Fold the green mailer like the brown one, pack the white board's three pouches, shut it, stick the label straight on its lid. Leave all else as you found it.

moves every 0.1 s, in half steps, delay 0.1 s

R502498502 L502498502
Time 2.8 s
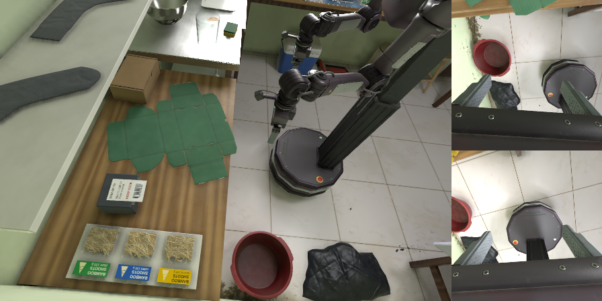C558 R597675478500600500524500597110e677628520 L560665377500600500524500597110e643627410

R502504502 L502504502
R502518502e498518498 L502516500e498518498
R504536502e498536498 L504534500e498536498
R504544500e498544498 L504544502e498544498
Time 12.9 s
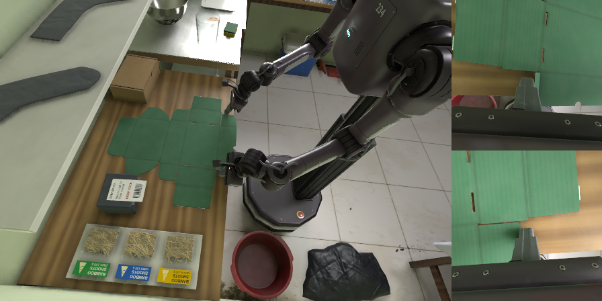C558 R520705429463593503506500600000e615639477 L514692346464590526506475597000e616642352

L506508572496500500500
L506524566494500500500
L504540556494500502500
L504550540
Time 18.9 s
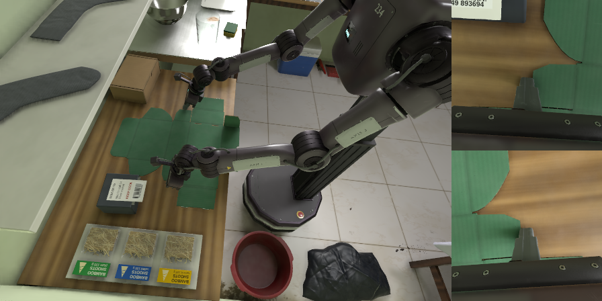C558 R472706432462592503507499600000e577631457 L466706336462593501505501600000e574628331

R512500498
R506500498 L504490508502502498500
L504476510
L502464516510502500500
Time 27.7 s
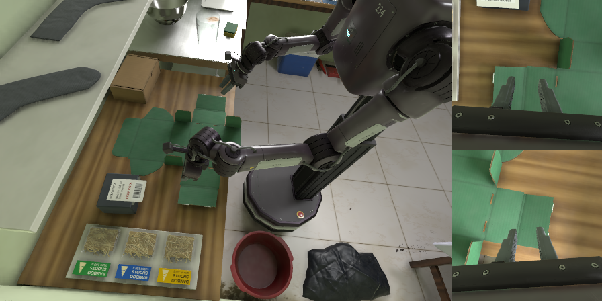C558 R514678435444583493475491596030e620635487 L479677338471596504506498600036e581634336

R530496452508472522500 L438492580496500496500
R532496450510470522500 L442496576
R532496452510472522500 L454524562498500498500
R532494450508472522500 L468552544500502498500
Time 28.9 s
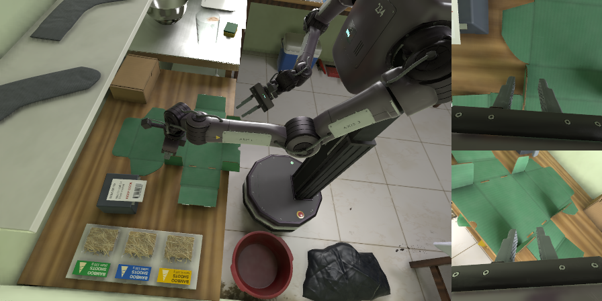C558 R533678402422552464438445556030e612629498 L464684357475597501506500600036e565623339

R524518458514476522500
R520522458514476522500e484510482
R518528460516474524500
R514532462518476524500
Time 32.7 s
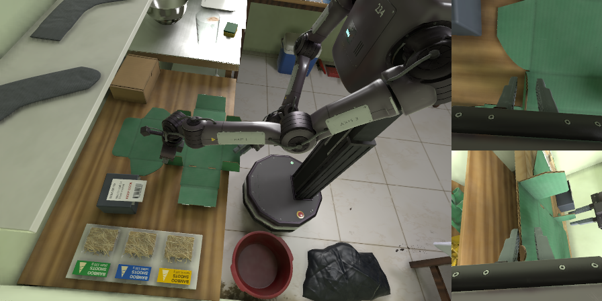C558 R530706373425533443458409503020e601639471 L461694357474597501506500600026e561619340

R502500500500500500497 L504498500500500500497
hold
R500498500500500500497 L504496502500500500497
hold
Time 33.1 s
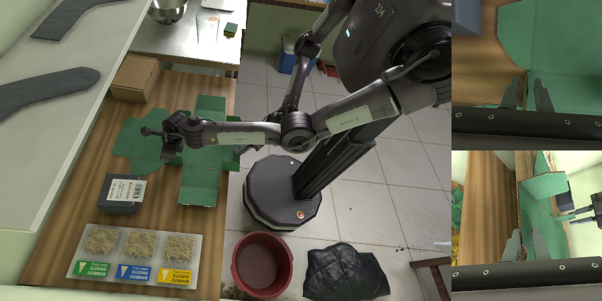C558 R530707373425533443458409503014e601639470 L461694357474597501506500600020e561619340

R502498500500500500497 L502498500500500500497
hold
L502498500500500502497
hold
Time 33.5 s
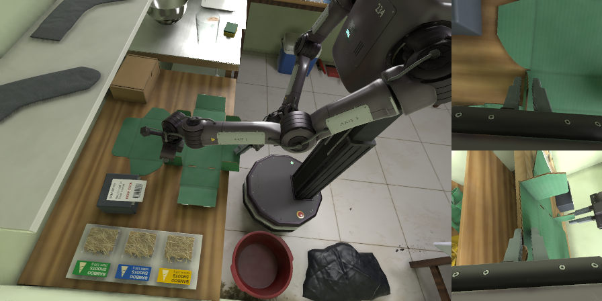C558 R530706373425533443458409503013e601639470 L461694357474597501506500600014e561619340

L504498500500500500497
hold
L504496502500500500497
hold
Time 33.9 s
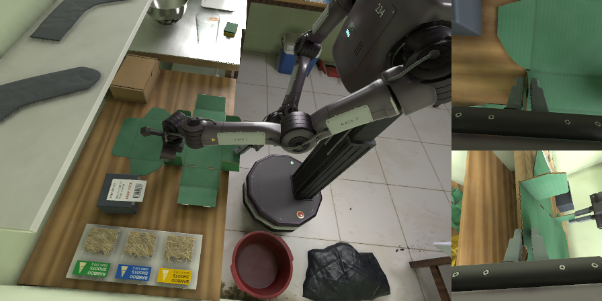C558 R530706373425533443458409503013e601639470 L461694357474597501506500600006e561619340

L504498500500500500497
hold
R500496502 L504498500500500502500
R496476502 L506494500500500508500
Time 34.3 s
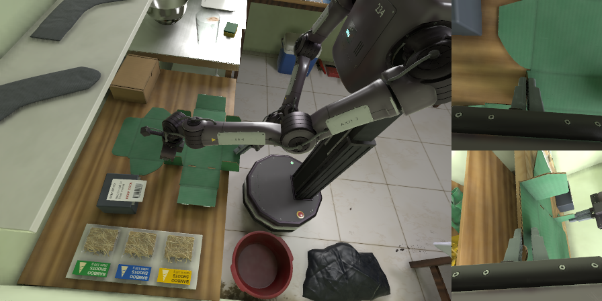C558 R530706373425533443458409503013e601639470 L461694357474596501506500600002e562620340

R492454502500500498500e480490528 L510490500500500518500
R490456500498500486497 L516486500502500526508
R490470500498500472500 L522484498502500532500
R488478500498500464500 L522482498502500536500
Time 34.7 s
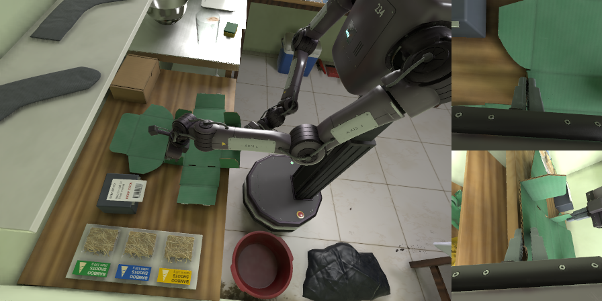C558 R529699373429541443448415503012e597637478 L464691356457590502506500600002e574629333

R486480500498500464500 L524484500502502536500
R484482500498500462500 L526486502502502534500
R482484500498500462500 L526488502502502532500
R480486500498500462500 L528490502502502532500
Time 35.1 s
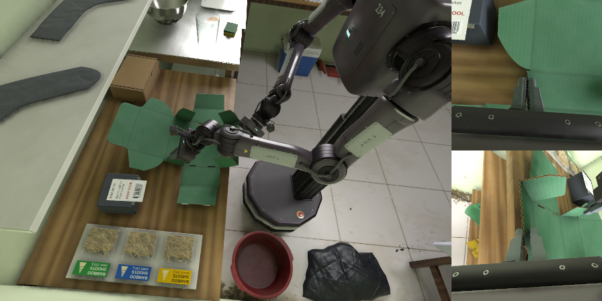C558 R526696373443558441426432504010e593633483 L468688356434575504506500600003e589635323

R478486502498502462500 L528492502502500532500e548504464
R478486502498502462497 L530494502502500530500
R478486500498500462500 L530496500502502528500
R478488500498500462500 L530496500500502524500
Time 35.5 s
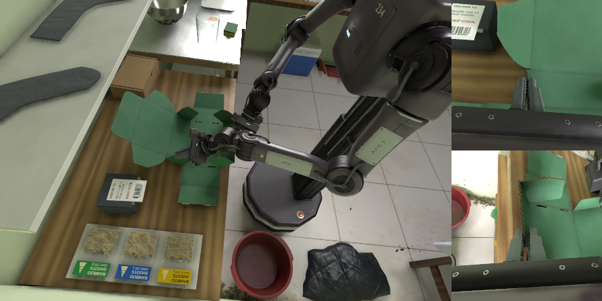C558 R522694374464572441409459505009e588632481 L474686356418557505505499600003e599635317

R478488500496502462500 L530498500498502514500
R480490500498502462500 L528502500
R478490502498500462497 L530504500
R476490500496500464500 L534506500500502500500
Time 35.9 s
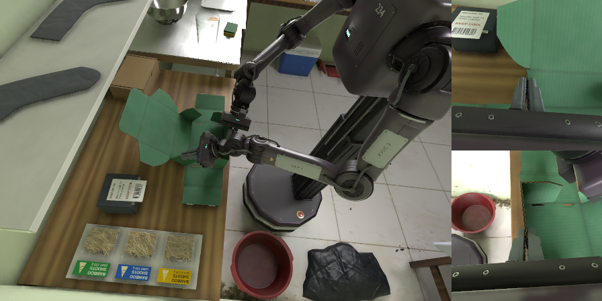C558 R519693374484578439401483504003e579630474 L479686356415553505506500600003e604636314

R476492502498504466500 L540514498500500500508
R484492500498504476500 L548526498498500498500
R488492500496504490500 L554532498
R494496502498504498508 L550534498
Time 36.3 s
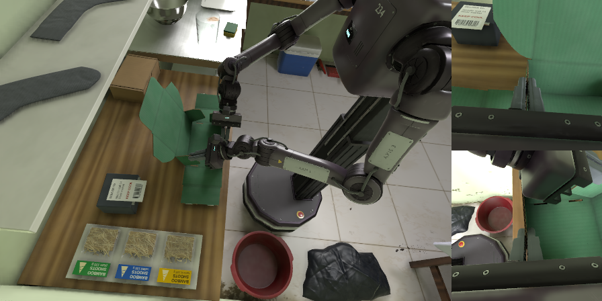C558 R516692374499579439400502504003e572627467 L487689355415552506506499600003e611635312

R496496502498504500531 L536526496
L520514498
hold
hold
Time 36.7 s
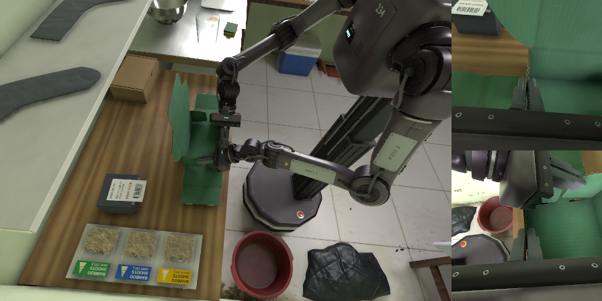C558 R516692374499579439400502505012e571627467 L492692355415552505506500600003e614635311

hold
hold
R502494502500502500497
R504464514500508500500
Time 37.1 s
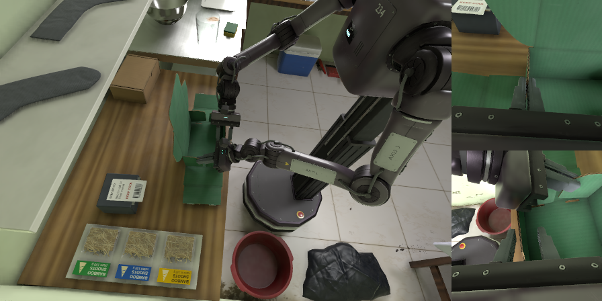C558 R516691374498579438400502506034e572627467 L492692355415552505506500600003e614635311

R504436530502514500500
R500448550504522498500
R494476564506532496500
R490492568508536496497
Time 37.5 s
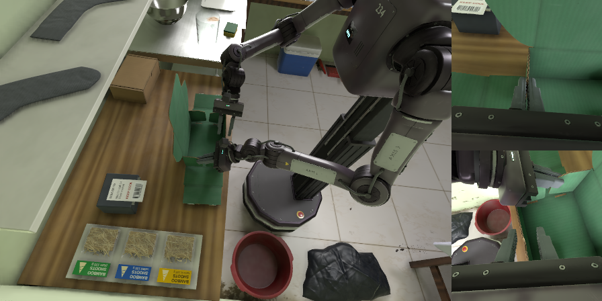C558 R515681386487581443404503527027e577628476 L492692355415552505506500600003e614635311

R490494566508536498500
R490494566506538498497
R490492568506538496500
R490492570508536496497
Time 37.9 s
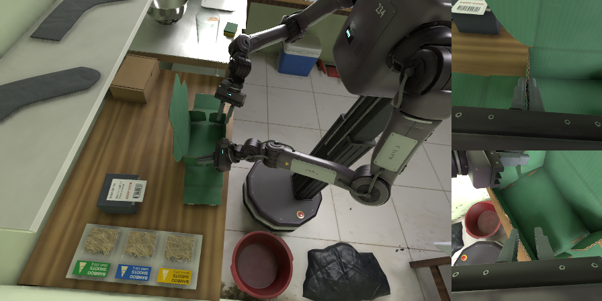C558 R513680399475584452414503550025e584629485 L492692355415552505506500600003e614635311

R490494570508536496500
R490496568508536496497
R490496568508536498500
R488500568508538498497
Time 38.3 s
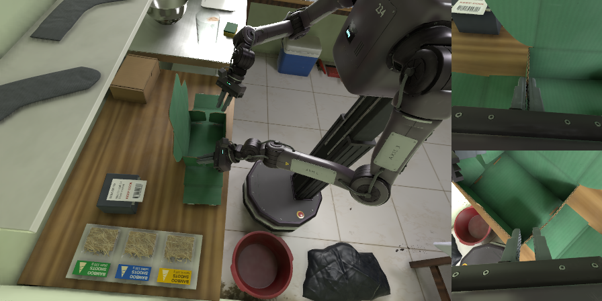C558 R511679414466587465431502572018e589628491 L492692355415552505506500600003e614635311

R484504568508538496500
R482508566508536496497
R480512566508536498500
R480518564508538498497
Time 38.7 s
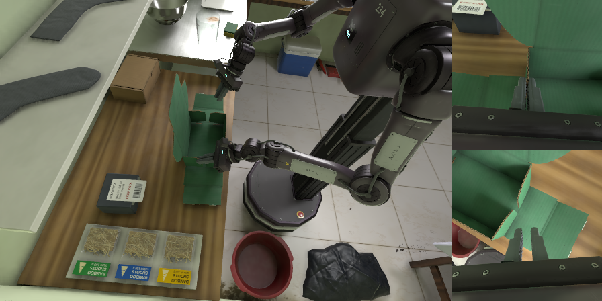C558 R507681429460590481454499589012e592628493 L492692355415552505506500600003e614635311

R478520564506538496500
R476520564506536496497
R476520564508536498500e492496500
R478520564508536498497e490496500
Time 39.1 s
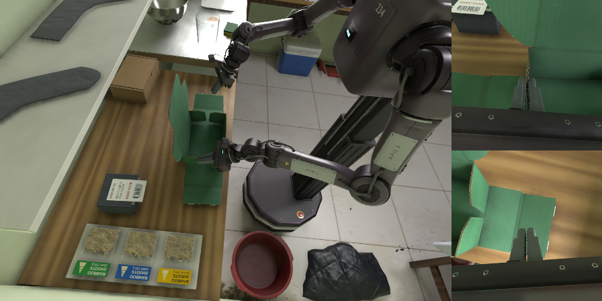C558 R502686443460592497480495598002e592628494 L492692355415552505506500600003e614635311

R478526564508536498500
R482546554508532498500
R486562544506526498500
R494544524502514500500
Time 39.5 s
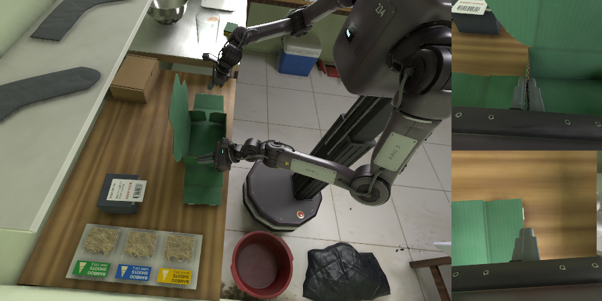C558 R497696456463592511504490599000e591627493 L492692355415552505506500600003e614635311

R500512508500504500500
hold
R502498498
R500502498
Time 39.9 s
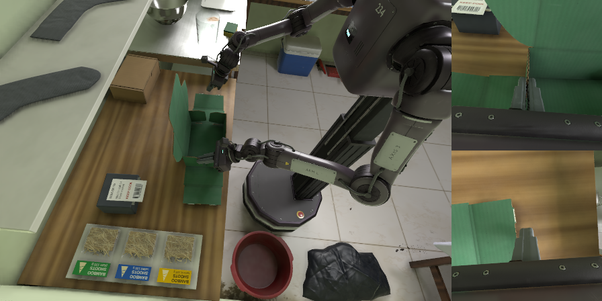C558 R497698457463592512506490599000e591627493 L492692355415552505506500600003e614635311

R494512500502496500500
R488524502502494500500
R486532502500494500500
R486530500500494502500
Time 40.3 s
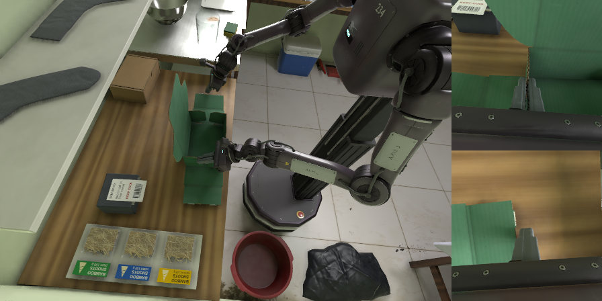C558 R495703457463592511503489599000e588627492 L492692355415552505506500600003e614635311

R494516492
R500502484498498500500
R502486486494498500500
R502476490490500500500
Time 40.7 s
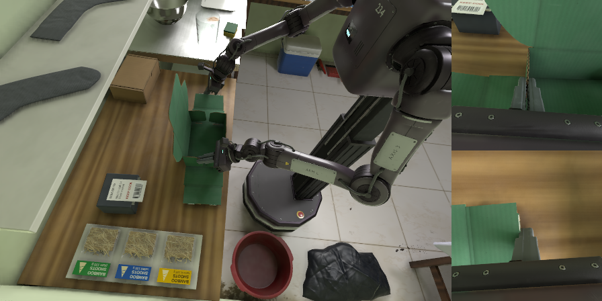C558 R494704455462592509501491600000e587627491 L492692355415552505506500600003e614635311

R502468488484500500500
R502464486476500500500
R502464484468500500500e508500506
R502464482466500500500
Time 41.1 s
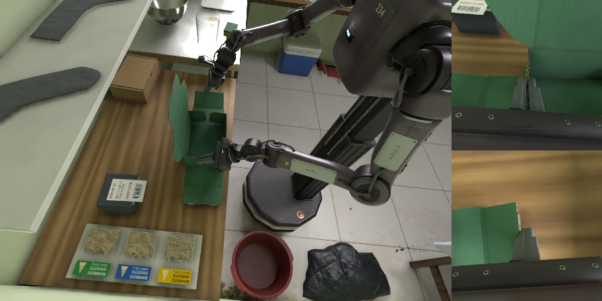C558 R494697452462592492501508600000e590627493 L492692355415552505506500600003e614635311

R502466480464500500500
R500466476464500500500
R502464466466500500500
R502462456470500500500
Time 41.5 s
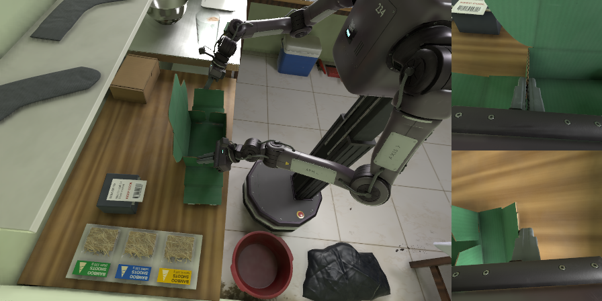C558 R494689447462587469501534594000e592628493 L492692355415552505506500600003e614635311

R502466452
R500470450502500500500
R500474450510500500500
R502474448514498500500 L502506498
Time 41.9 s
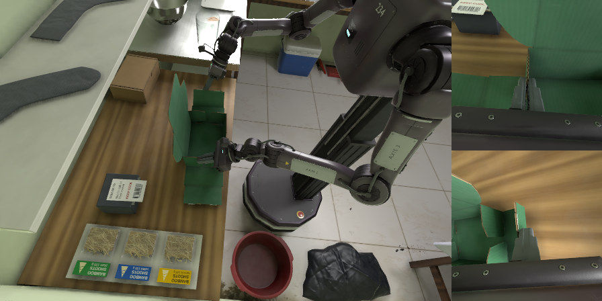C558 R493683437462586465501538593000e590629489 L492692355415552505506500600003e614635311

R502476450516500500500
R502478450518500500500
R502480452522500500500
R502480452524500500500
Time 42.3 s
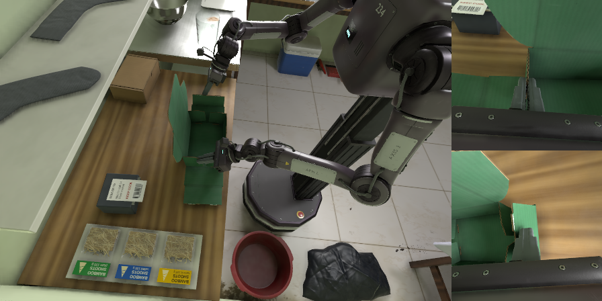C558 R493677425462590479501522597000e584630482 L492692355415552505506500600003e614635311

R502482452524500500500
R502486452524500500500
R502488450526500500500
R502492452524500502540
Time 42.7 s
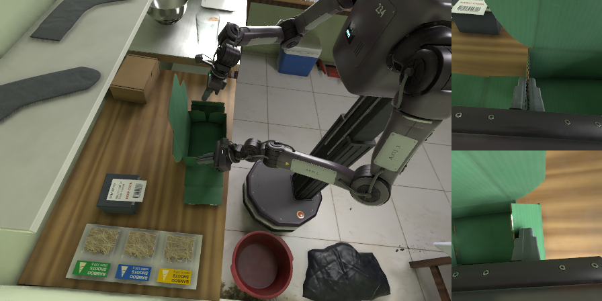C558 R493675415463593494501506600000e576629471 L492692355415552505506500600003e614635311

R502498472514500502540
R502504492504500500540
R502506502500500500540
R502504502500500500540
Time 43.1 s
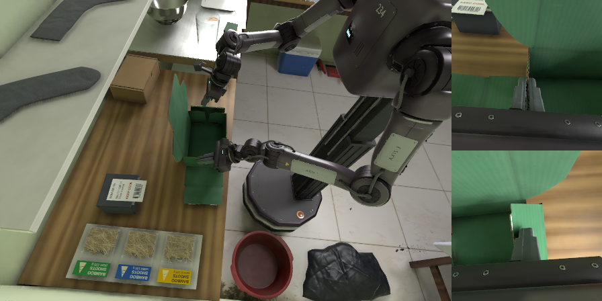C558 R493675412462593500501500600013e574628467 L492692355415552505506500600003e614635311

R502502502500500500540
R502502498500500500540
R502516490500500500533
R500530484
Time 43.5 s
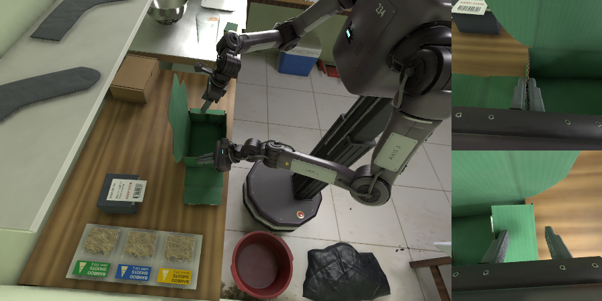C558 R493677410462593500501500600071e573628468 L492692355415552505506500600003e614635311

R500538486
R502542490
R502542498
R502542504
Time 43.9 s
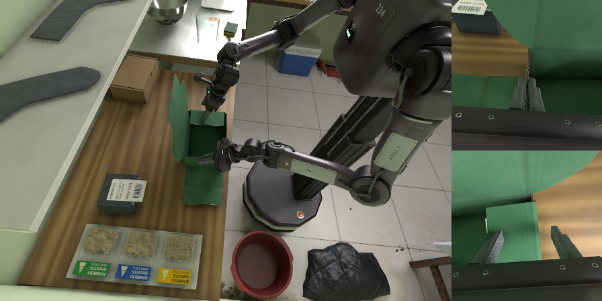C558 R493686408462593501501500600075e572627469 L492692355415552505506500600003e614635311

R502542510
R502542516
R498540516
R494540516500500502500
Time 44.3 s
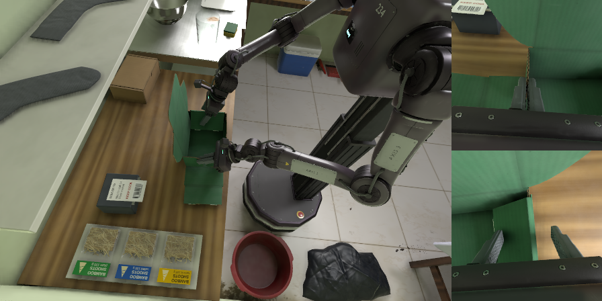C558 R493694410462592500501500600075e572626472 L492692355415552505506500600003e614635311

R486540510500500506500e486488506
R480536508502500508500
R484522506502500506500
hold
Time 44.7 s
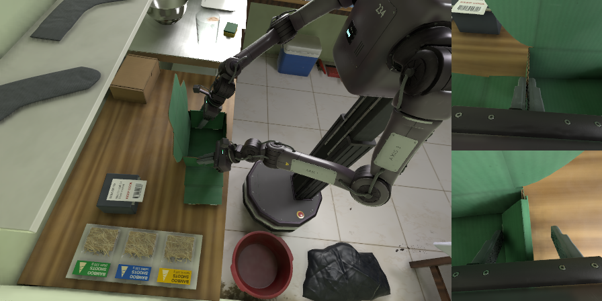C558 R490701411458591500501500600075e570624473 L492692355415552505506500600003e614635311

R500502504502500502494
R500500504
R500498502500500500494
R500498502
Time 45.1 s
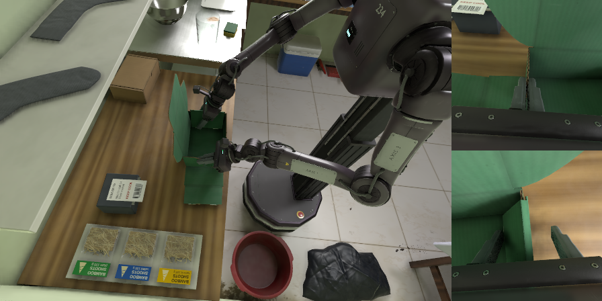C558 R489702411457590500500500600069e570624473 L492692355415553505506500600003e614635311

R500498504502500500494
hold
R502498502500502500494
hold
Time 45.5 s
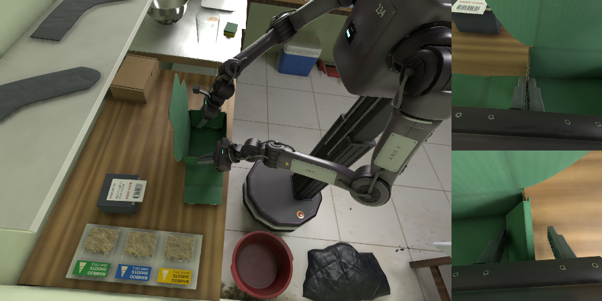C558 R489702411458591500501500600058e570624473 L492692355415553506506499600003e614635311

R502498504500500500494
hold
R500498504502500500494
hold
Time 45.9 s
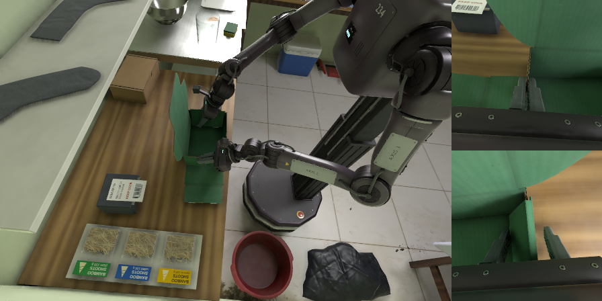C558 R489702412458591500501500600047e570624473 L492692355415553506507499600003e614635311

R502498502502500500494
R502498502
R502498504500500500494
hold
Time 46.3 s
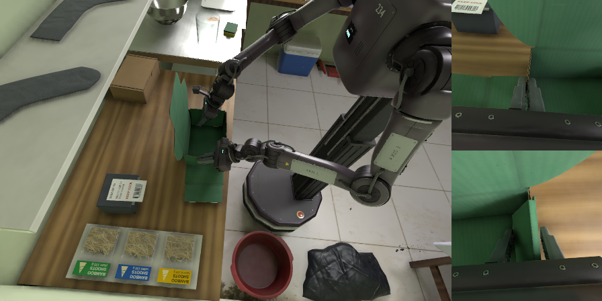C558 R489702411458591500500500600036e570624473 L492692355415553506507499600003e614635311

R502498504502500500494
hold
R502498504500500500494
hold
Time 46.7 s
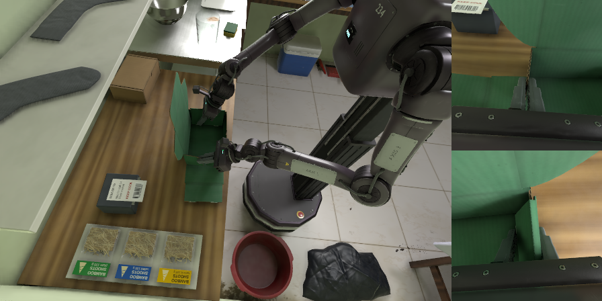C558 R489702412458591500500501600027e570624473 L492692355415552506507499600003e614635311

R502498500502502500494
hold
R502498498502500502494
hold
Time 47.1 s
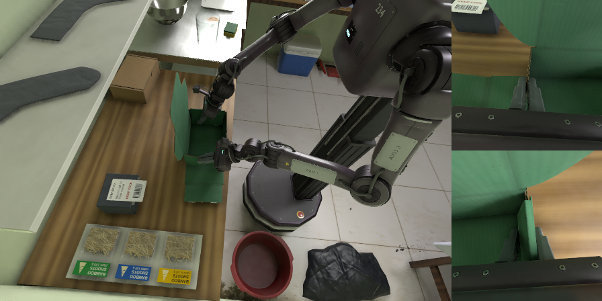C558 R489702412458591500500500600021e570624473 L492692355415553506507499600003e614635311

R500498498500500500494
hold
R502498498502502500494
hold
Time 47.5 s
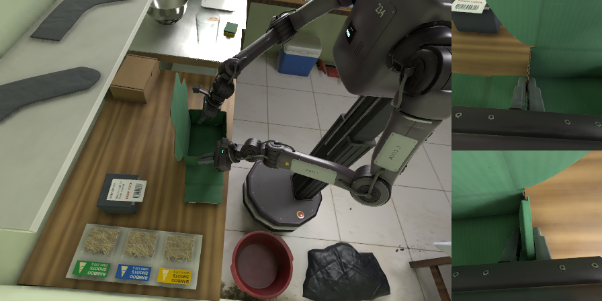C558 R489702412458591500500500600016e570624473 L492692355416553506507499600003e614635311

R502498498502500500494
hold
R502498498500502502495
hold
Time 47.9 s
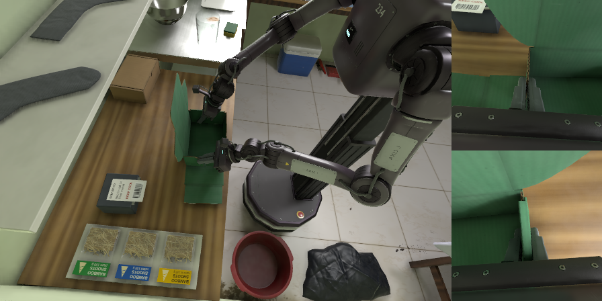C558 R489702412458591500500500600010e570624473 L492692355416553506506499600003e614635311

R502496496500500500497
hold
R500496496500502500497
hold
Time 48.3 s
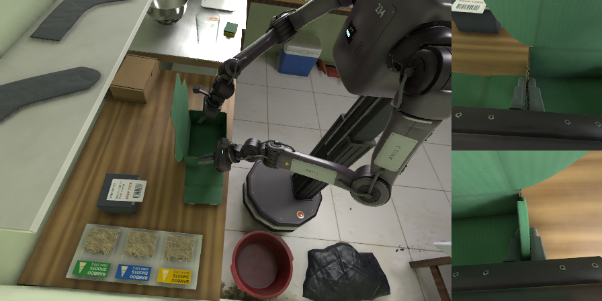C558 R489702412458591501500499600009e570624473 L492692355416553506506500600003e614635311

hold
L500504500498500500518
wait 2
L502504498500500502500
hold
L502506498
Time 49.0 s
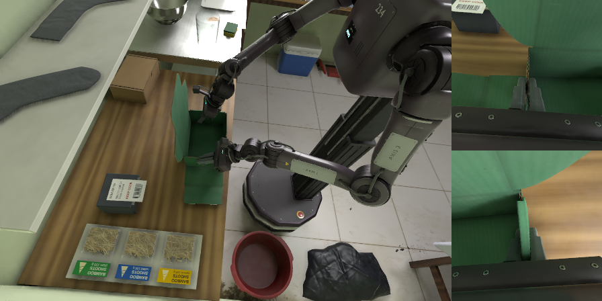C558 R489702412458591501500499600008e570624473 L492692355415553506506499600021e614635311

L508500498498500500497
L534474492498500496500
L558448482500500490500
L552448464502504480496e528460438
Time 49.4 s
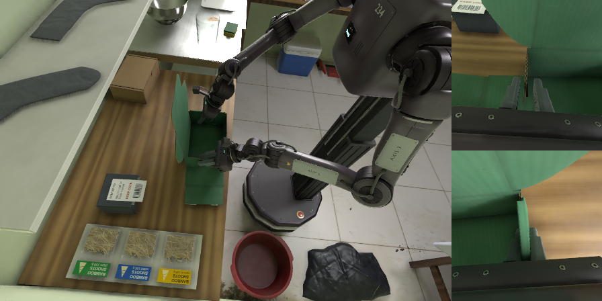C558 R489702412458591501500499600009e570624473 L497689354417555506506500600021e619632306

L534466448502506470500
L516482434498504464497
L502494424496502462500
L488508412494498462497
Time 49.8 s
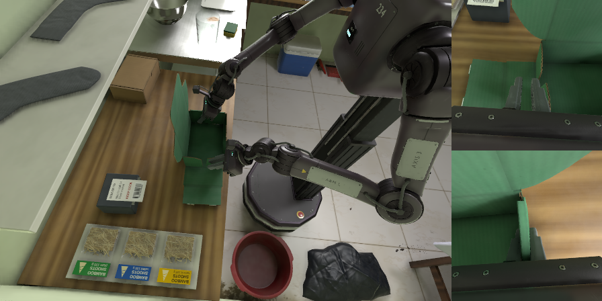C558 R489702412458591501501499600008e570624472 L503682342431572508509498600014e619626296

L478520404490492464500
R504498502 L470526402486490468497
L468534404486490470500
L472550418488490474497
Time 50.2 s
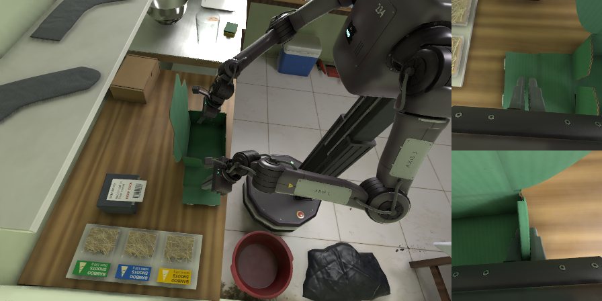C558 R489702412458591501501499600008e570624472 L496689318454589496503506600005e605627300

R502498502 L480560440490492480500
L490542468
hold
L504496500498500500500
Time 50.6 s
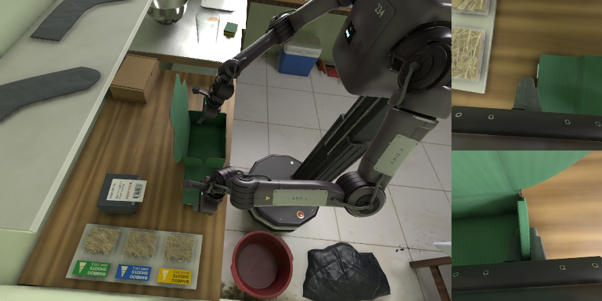C558 R489702412458591501501499600008e570624473 L493698310462592491501510600000e597627301

L504496502
hold
L500502502
L498526502
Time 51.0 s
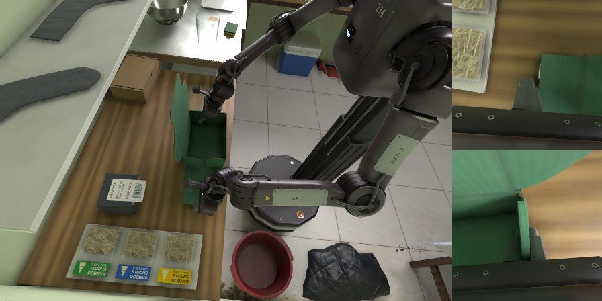C558 R489702412458591501501499600008e570624472 L493698310462592491501511599000e597627302

L496546504
L498534512
L502508518
L502488516504498500500
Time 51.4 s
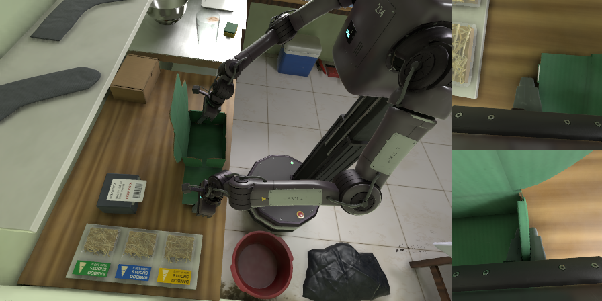C558 R489702412458591501501499600008e570624472 L492705311463592491501510599000e596628303

L504476512510500500500
L502466510518500502500
L502464512524500500500
L502462516530500500500
